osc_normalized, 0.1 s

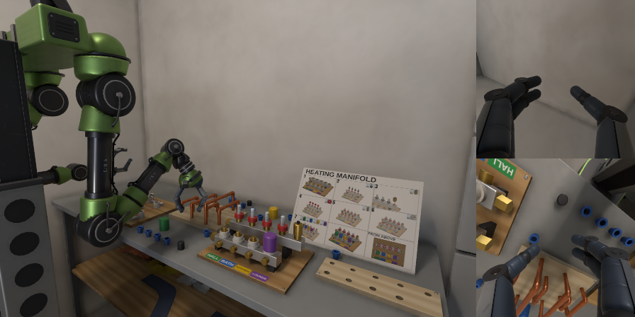R 346 -271 131, -3 2 -100, -59 80 4, 48, tips 0 -33 145, 12 32 146, -12 32 147. L 393 221 285, 88 0 47, 47 0 -88, 44, tips 0 31 145, 12 -30 147, -12 -30 147. Base. Camera -307 -941 481, 81 56 -17, 57 -82 0

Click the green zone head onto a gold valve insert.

[-0.001, 0.144, -0.045, 0.013, -0.005, 0.050, 0.24, 0.000, 0.000, 0.000, 0.000, 0.000, 0.000, 0.000, 0.000, 0.000, 0.000, 0.000, 0.000, 0.000, 0.000, 0.000, 0.29, 0.000, 0.000, 0.000, 0.000, 0.000, 0.000, 0.000, 0.000, 0.000, 0.000, 0.000, 0.000]
